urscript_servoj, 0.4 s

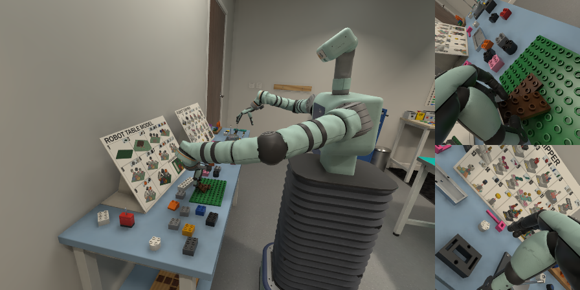R joints 13 79 2 124 88 -88 64, 440 -372 182, 0 0 -100, 100 0 0, 81, tips 13 -10 103, 18 89 104, 3 90 105. L joints 69 51 -70 58 145 -76 -59, 571 231 43, 0 -1 -100, -5 100 -1, 17, tips 14 -18 91, 15 -57 91, 5 -37 56. Torso joints 257. Base. Camera 352 948 483, 19 -92 -33, -98 -21 5
servoj([0.2280, 1.3717, 0.0330, 2.1683, 1.5308, -1.5283, 1.1198]) # right
rq_move(0) # right
set_thumb([0.013, -0.010, 0.103]) # right
set_index([0.018, 0.089, 0.104]) # right
set_middle([0.003, 0.090, 0.105]) # right
servoj([1.2027, 0.8880, -1.2213, 1.0116, 2.5234, -1.3220, -1.0336]) # left
rq_move(203) # left
set_thumb([0.014, -0.018, 0.091]) # left
set_index([0.015, -0.057, 0.091]) # left
set_middle([0.005, -0.037, 0.056]) # left
set_torso([0.257])
set_base([0.000, 0.000, 0.0000])

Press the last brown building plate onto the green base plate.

set_middle([0.003, 0.089, 0.105]) # right
servoj([1.2020, 0.8659, -1.2346, 0.9916, 2.4994, -1.3165, -1.0283]) # left
rq_move(210) # left
set_thumb([0.013, -0.019, 0.090]) # left
set_index([0.015, -0.054, 0.090]) # left
